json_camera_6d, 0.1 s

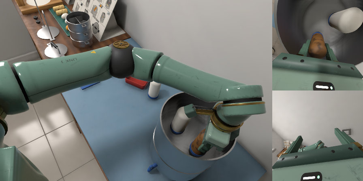R 202 47 58, 47 -63 62, 84 53 -9, 110. L 204 147 547, -7 61 79, 44 -70 57, 48. Base. Camera 737, 6 -61 -79
{"right": {"position": [0.202, 0.047, 0.058], "rotation": [0.267, -0.563, -0.782, 0.842, 0.531, -0.094], "gripper": 0.110}, "left": {"position": [0.204, 0.147, 0.547], "rotation": [-0.898, -0.384, 0.216, 0.436, -0.697, 0.569], "gripper": 0.048}, "base": [0.000, 0.000, 0.000]}

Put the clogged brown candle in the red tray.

{"right": {"position": [0.202, 0.047, 0.058], "rotation": [0.267, -0.563, -0.782, 0.843, 0.530, -0.094], "gripper": 0.110}, "left": {"position": [0.204, 0.145, 0.544], "rotation": [-0.897, -0.384, 0.217, 0.436, -0.697, 0.569], "gripper": 0.039}, "base": [0.000, 0.000, 0.000]}
